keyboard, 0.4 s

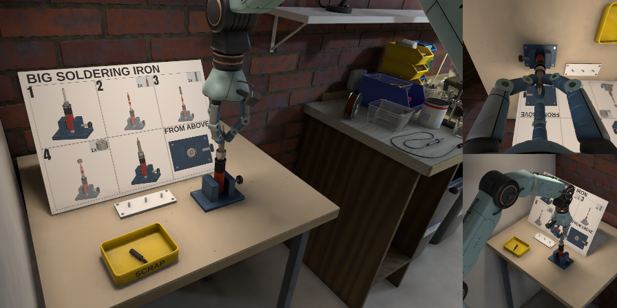R 9 324 651, 1 100 -1, -100 1 -7, 8, tips 0 -12 146, 10 6 146, -11 6 146. Base. Camera 491, 4 49 87, 100 -9 0

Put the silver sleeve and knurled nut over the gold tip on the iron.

> f1 x3 thumb 0 -7 3 index 6 3 3 middle -4 3 3
